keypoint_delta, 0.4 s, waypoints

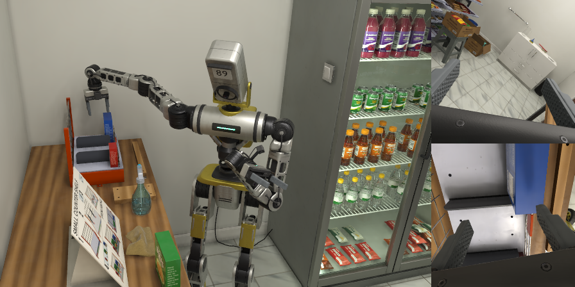R -563 748 1988, 6 100 2, 89 -6 45, 80. L 238 716 1248, 65 6 -76, -68 -39 -61, 104. Base. Camera 1849, 2 41 91, 100 -4 0

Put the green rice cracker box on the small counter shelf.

R502501370526504487490493536 L500500500
